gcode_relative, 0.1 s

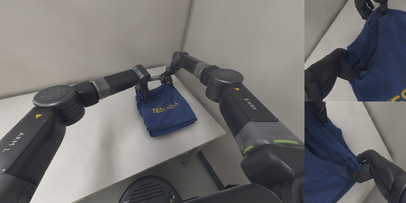R 666 -253 856, -21 -17 -96, 76 59 -27, 22, tips 16 29 124, 21 65 125, 4 68 125, -13 68 122, -29 71 110. L 565 -77 857, -28 2 -96, -96 9 28, 24, tips 15 -31 124, 21 -68 125, 4 -70 125, -12 -68 122, -28 -73 110. Base. Head -12 45. Camera 100 -18 1363, 65 -15 -75, -21 -98 1

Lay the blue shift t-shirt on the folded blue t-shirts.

T1 G91 G1 X0.0 Y0.0 Z0.0 A0.0 B0.0 C0.0 S51.5
T1 M100 (thumb) 0.0 -1.3 -0.5
T1 M100 (index) -0.6 3.2 -1.0
T1 M100 (ring) 0.1 1.0 -0.1
T2 G91 G1 X0.0 Y0.0 Z0.0 A0.0 B0.0 C0.0 S53.0
T2 M100 (thumb) 0.1 3.7 -0.4
T2 M100 (index) 0.1 -2.2 -0.1
T2 M100 (ring) 0.0 -2.1 0.2
T2 M100 (little) -0.1 -1.8 -0.4
